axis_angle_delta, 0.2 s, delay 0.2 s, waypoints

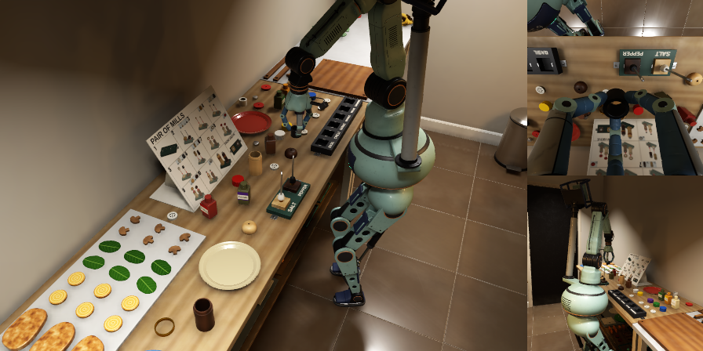R 302 171 234, 0 -1 -100, 79 61 -1, 31, tips 0 -21 146, 20 12 147, -23 13 146. Base. Camera 344 1495 1088, 5 -78 -63, -100 -5 -1

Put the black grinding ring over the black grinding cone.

position: 0.9 5.7 -5.9; rotation: 0.81 -0.42 -0.41 0.7; gripper: 1.7; thumb: 0.0 1.4 -0.6; index: -1.7 -1.1 -0.9; middle: 1.6 -0.8 -0.7
base: 0.0 0.0 0.0
